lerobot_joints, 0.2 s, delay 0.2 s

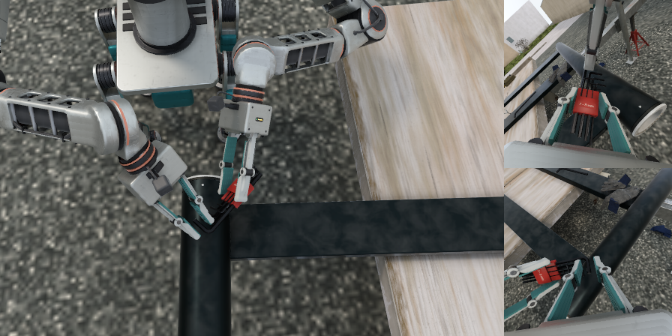R joints 94 8 -70 79 -147 82 -2, 748 90 184, 44 42 -79, 70 -71 1, 28. L joints 54 40 -46 128 38 -83 -157, 678 165 165, 84 -25 -49, -54 -54 -65, 48. Torso joints 153. Camera 1015 174 1071, -39 4 -92, 11 99 -1
{"right_j1.pos": 93.6, "right_j2.pos": 7.5, "right_j3.pos": -69.5, "right_j4.pos": 78.5, "right_j5.pos": -146.8, "right_j6.pos": 82.4, "right_j7.pos": -1.6, "right_grip.pos": 19, "left_j1.pos": 53.6, "left_j2.pos": 40.2, "left_j3.pos": -46.3, "left_j4.pos": 128.0, "left_j5.pos": 37.8, "left_j6.pos": -82.8, "left_j7.pos": -157.2, "left_grip.pos": 33, "t1.pos": 153.2}

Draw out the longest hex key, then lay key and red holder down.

{"right_j1.pos": 93.6, "right_j2.pos": 7.5, "right_j3.pos": -69.5, "right_j4.pos": 78.5, "right_j5.pos": -146.8, "right_j6.pos": 82.4, "right_j7.pos": -1.6, "right_grip.pos": 0, "left_j1.pos": 53.5, "left_j2.pos": 40.2, "left_j3.pos": -46.3, "left_j4.pos": 128.0, "left_j5.pos": 37.7, "left_j6.pos": -82.8, "left_j7.pos": -157.2, "left_grip.pos": 26, "t1.pos": 153.3}
